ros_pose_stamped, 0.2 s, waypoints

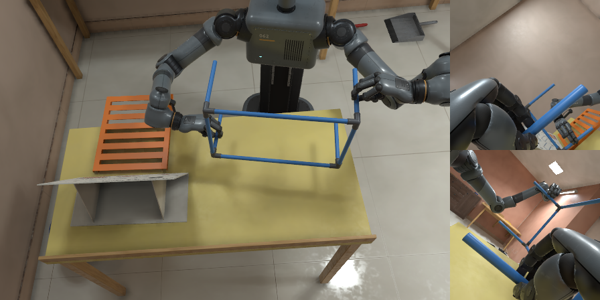R 521 -177 918, 1 60 -80, -5 80 60, 7, tips 17 35 123, 25 58 125, 6 58 125, -14 43 56. L 493 252 1182, 5 -70 -72, -1 72 -70, 7, tips 18 -34 123, 24 -58 124, 6 -57 124, -14 -43 56. Base. Camera 1215 70 2051, -48 -15 -86, -20 98 -6
right_pose: {position: {x: 0.5210, y: -0.1773, z: 0.9178}, orientation: {x: -0.024, y: 0.949, z: 0.315, w: 0.013}}
right_gripper: {position: 0.0069}
right_thumb: {thumb_x: 0.0170, thumb_y: 0.0349, thumb_z: 0.1233}
right_index: {index_x: 0.0245, index_y: 0.0584, index_z: 0.1245}
right_middle: {middle_x: 0.0056, middle_y: 0.0582, middle_z: 0.1248}
right_ring: {ring_x: -0.0136, ring_y: 0.0428, ring_z: 0.0561}
left_pose: {position: {x: 0.4933, y: 0.2519, z: 1.1824}, orientation: {x: -0.013, y: 0.926, z: -0.376, w: 0.022}}
left_gripper: {position: 0.0065}
left_thumb: {thumb_x: 0.0177, thumb_y: -0.0341, thumb_z: 0.1228}
left_index: {index_x: 0.0244, index_y: -0.0575, index_z: 0.1243}
left_middle: {middle_x: 0.0056, middle_y: -0.0568, middle_z: 0.1241}
left_ring: {ring_x: -0.0136, ring_y: -0.0430, ring_z: 0.0563}
base: {forward: 0.0000, left: 0.0000, turn_left: 0.000}

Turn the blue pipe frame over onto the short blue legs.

right_pose: {position: {x: 0.5397, y: -0.1769, z: 0.9189}, orientation: {x: -0.037, y: 0.945, z: 0.312, w: 0.094}}
right_gripper: {position: 0.0000}
right_thumb: {thumb_x: 0.0223, thumb_y: 0.0649, thumb_z: 0.1094}
right_index: {index_x: 0.0235, index_y: 0.0426, index_z: 0.1177}
right_middle: {middle_x: 0.0056, middle_y: 0.0434, middle_z: 0.1165}
right_ring: {ring_x: -0.0134, ring_y: 0.0424, ring_z: 0.0565}
left_pose: {position: {x: 0.4792, y: 0.2522, z: 1.1775}, orientation: {x: 0.029, y: 0.922, z: -0.376, w: 0.092}}
left_gripper: {position: 0.0000}
left_thumb: {thumb_x: 0.0209, thumb_y: -0.0621, thumb_z: 0.1102}
left_index: {index_x: 0.0235, index_y: -0.0420, index_z: 0.1178}
left_middle: {middle_x: 0.0056, middle_y: -0.0449, middle_z: 0.1173}
left_ring: {ring_x: -0.0135, ring_y: -0.0431, ring_z: 0.0563}
base: {forward: 0.0001, left: 0.0000, turn_left: 0.000}
